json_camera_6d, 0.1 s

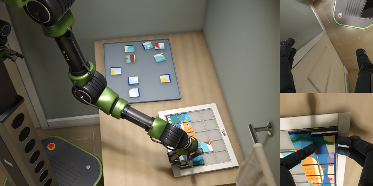R 183 278 1569, 0 61 80, -98 16 -12, 38, tips 0 -27 129, 12 28 131, -12 27 131. L -609 -120 1788, 10 45 89, -45 82 -36, 126, tips 0 75 145, 12 -74 147, -12 -74 147. Base. Camera 2253, 0 -61 -79
{"right": {"position": [0.183, 0.278, 1.569], "rotation": [0.195, 0.780, -0.594, -0.981, 0.156, -0.117], "gripper": 0.038, "thumb": [0.000, -0.027, 0.129], "index": [0.012, 0.028, 0.131], "middle": [-0.012, 0.027, 0.131]}, "left": {"position": [-0.609, -0.120, 1.788], "rotation": [0.888, 0.363, -0.282, -0.449, 0.816, -0.363], "gripper": 0.126, "thumb": [0.000, 0.075, 0.145], "index": [0.012, -0.074, 0.147], "middle": [-0.012, -0.074, 0.147]}, "base": [0.000, 0.000, 0.000]}

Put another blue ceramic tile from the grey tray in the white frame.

{"right": {"position": [0.183, 0.282, 1.569], "rotation": [0.182, 0.777, -0.603, -0.983, 0.146, -0.108], "gripper": 0.023, "thumb": [0.000, -0.022, 0.127], "index": [0.012, 0.023, 0.129], "middle": [-0.012, 0.023, 0.129]}, "left": {"position": [-0.609, -0.120, 1.788], "rotation": [0.888, 0.362, -0.283, -0.449, 0.816, -0.365], "gripper": 0.126, "thumb": [0.000, 0.075, 0.145], "index": [0.012, -0.074, 0.147], "middle": [-0.012, -0.074, 0.147]}, "base": [0.000, 0.000, 0.000]}
